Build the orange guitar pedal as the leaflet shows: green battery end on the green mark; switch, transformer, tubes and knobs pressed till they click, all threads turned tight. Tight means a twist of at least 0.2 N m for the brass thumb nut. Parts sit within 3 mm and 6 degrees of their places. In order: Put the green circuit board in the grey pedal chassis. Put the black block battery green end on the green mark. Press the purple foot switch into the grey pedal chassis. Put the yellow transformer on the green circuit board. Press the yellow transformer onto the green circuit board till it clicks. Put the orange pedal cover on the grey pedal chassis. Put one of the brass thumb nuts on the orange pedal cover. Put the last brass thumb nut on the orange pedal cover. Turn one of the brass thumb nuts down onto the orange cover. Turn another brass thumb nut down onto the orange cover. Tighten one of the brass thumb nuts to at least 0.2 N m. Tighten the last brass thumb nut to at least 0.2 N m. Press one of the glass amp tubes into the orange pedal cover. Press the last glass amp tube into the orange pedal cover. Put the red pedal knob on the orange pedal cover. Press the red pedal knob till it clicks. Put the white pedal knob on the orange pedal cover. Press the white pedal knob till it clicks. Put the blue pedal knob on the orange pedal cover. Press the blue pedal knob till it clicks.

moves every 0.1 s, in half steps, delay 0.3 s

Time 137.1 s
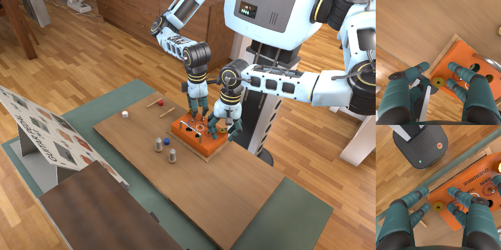C545 R515643416508600502521500402034t519475631i519525631m481525631r481475631e481602484 L536643387499600491401500512034t519525631i519475631m481475631r481525631e600569354

R489496519500366500500 L521496507500366500500
R486496518500352500500 L520496510500352500500
R484496515500348500500 L520498515500346500500
R481498512500346500500 L516498518500346500500
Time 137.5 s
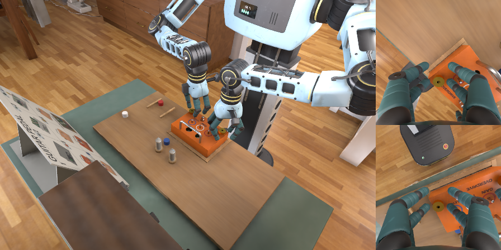C545 R514643417507600504549500413034t519475631i519525631m481525631r481475631e480600484 L537643387502600492402500482034t519525631i519475631m481475631r481525631e600570355

R479498506502344499500 L513498520499344498500
R478498502502344499500 L509500521499344498500e507526509
R478498497501344502500 L503500523500344500500e507524509
R479500493500344500500 L499500524500344500500
